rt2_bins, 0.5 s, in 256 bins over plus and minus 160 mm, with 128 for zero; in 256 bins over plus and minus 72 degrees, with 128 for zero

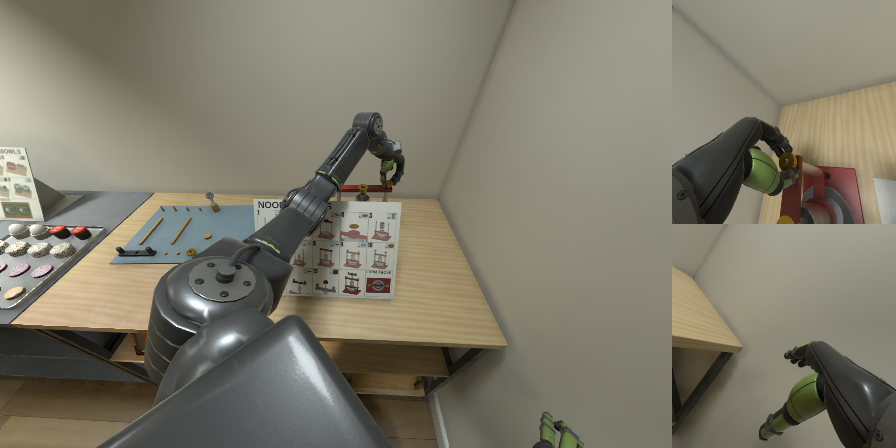R 367 -134 72, 58 0 -81, 81 -1 58, 96, tips 15 -12 123, 21 106 124, 4 106 125, -13 107 122, -28 104 102. L 622 464 237, -2 0 -100, -99 14 2, 22, tips 18 -28 124, 24 -64 125, 6 -66 125, -9 -40 64, -21 -39 58. Base. Head 51 43. Camera 74 66 645, 46 57 -68, 78 -63 0

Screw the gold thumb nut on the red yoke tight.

0 128 128 128 128 128 128 0 128 128 128 128 128 128 128 128 128 128 128 128 128 128 128 128 127 128 128 128 202 198 128 127 128 128 128 128 128 128 128 127 128 129 128 128 128 128 128 128 128 128
